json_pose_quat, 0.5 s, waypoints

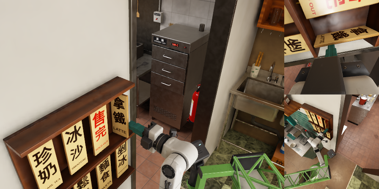R 468 474 1597, 71 70 5, -4 -4 100, 0. Camera -211 537 2175, 83 -12 -54, -14 -99 2
{"arm": {"position": [0.468, 0.474, 1.597], "rotation": [0.279, 0.267, 0.634, 0.669], "gripper": 0.000}}

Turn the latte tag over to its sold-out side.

{"arm": {"position": [0.452, 0.509, 1.597], "rotation": [0.279, 0.266, 0.635, 0.670]}}
